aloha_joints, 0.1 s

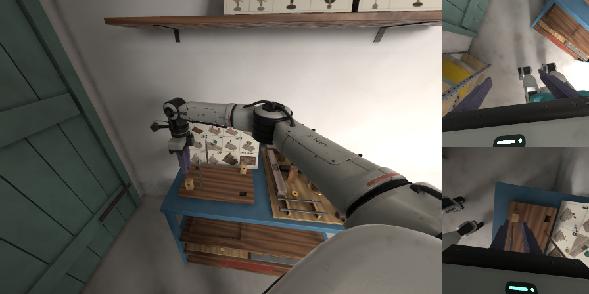R joints 91 19 -95 53 -86 87 -17, 611 -176 168, 0 0 -100, 77 -64 0, 33. L joints 121 60 -87 129 -59 103 -107, 300 230 348, 0 0 -100, 0 -100 0, 128. Torso joints 355. Base. Head -33 35. Camera 144 -48 601, 69 -45 -58, -54 -84 0
[2.106, 1.054, -1.511, 2.246, -1.024, 1.801, -1.875, 1.00, 1.586, 0.336, -1.657, 0.918, -1.507, 1.512, -0.297, 0.25, 0.355, 0.000, 0.000, 0.000, -0.576, 0.615]

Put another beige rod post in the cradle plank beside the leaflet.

[2.107, 1.053, -1.510, 2.246, -1.024, 1.801, -1.873, 1.00, 1.668, 0.363, -1.631, 0.944, -1.479, 1.600, -0.278, 0.29, 0.355, 0.000, 0.000, 0.000, -0.576, 0.615]
